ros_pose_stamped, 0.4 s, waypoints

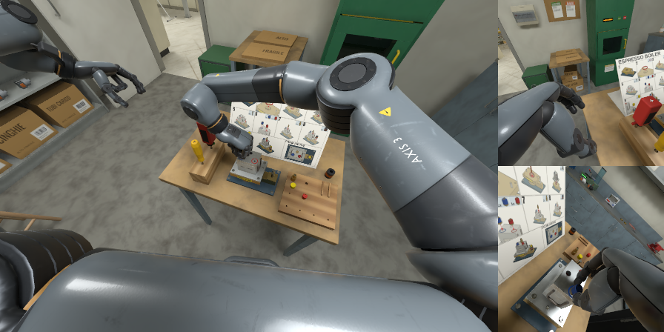R 479 66 974, -1 0 -100, -17 -99 1, 3, tips 14 32 123, 24 58 125, 6 44 64, -13 41 58. L 577 434 1114, -10 -49 -87, -98 21 0, 61, tips 17 -8 124, 27 -85 125, 6 -86 124, -13 -40 67. Base. Head 5 56. Camera 121 7 1435, 56 5 -83, 9 -100 0
right_pose: {position: {x: 0.4795, y: 0.0660, z: 0.9738}, orientation: {x: 0.996, y: -0.085, z: -0.004, w: 0.003}}
right_gripper: {position: 0.0029}
right_thumb: {thumb_x: 0.0143, thumb_y: 0.0318, thumb_z: 0.1230}
right_index: {index_x: 0.0245, index_y: 0.0581, index_z: 0.1249}
right_middle: {middle_x: 0.0056, middle_y: 0.0442, middle_z: 0.0641}
right_ring: {ring_x: -0.0134, ring_y: 0.0409, ring_z: 0.0578}
left_pose: {position: {x: 0.5766, y: 0.4337, z: 1.1138}, orientation: {x: 0.608, y: -0.750, z: 0.164, w: 0.200}}
left_gripper: {position: 0.0607}
left_thumb: {thumb_x: 0.0167, thumb_y: -0.0082, thumb_z: 0.1235}
left_index: {index_x: 0.0270, index_y: -0.0850, index_z: 0.1251}
left_middle: {middle_x: 0.0056, middle_y: -0.0858, middle_z: 0.1241}
left_ring: {ring_x: -0.0131, ring_y: -0.0401, ring_z: 0.0666}
base: {forward: 0.0000, left: 0.0000, turn_left: 0.000}
head: {pan: 0.093, tilt: 0.977}

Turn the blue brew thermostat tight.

right_pose: {position: {x: 0.4803, y: 0.0694, z: 0.9739}, orientation: {x: 0.863, y: -0.506, z: -0.001, w: 0.003}}
right_gripper: {position: 0.0000}
right_thumb: {thumb_x: 0.0203, thumb_y: 0.0438, thumb_z: 0.1200}
right_index: {index_x: 0.0236, index_y: 0.0459, index_z: 0.1201}
right_middle: {middle_x: 0.0056, middle_y: 0.0452, middle_z: 0.0631}
right_ring: {ring_x: -0.0134, ring_y: 0.0419, ring_z: 0.0568}
left_pose: {position: {x: 0.5769, y: 0.4334, z: 1.1137}, orientation: {x: 0.608, y: -0.750, z: 0.165, w: 0.200}}
left_gripper: {position: 0.0608}
left_thumb: {thumb_x: 0.0168, thumb_y: -0.0082, thumb_z: 0.1235}
left_index: {index_x: 0.0269, index_y: -0.0852, index_z: 0.1251}
left_ring: {ring_x: -0.0134, ring_y: -0.0409, ring_z: 0.0659}
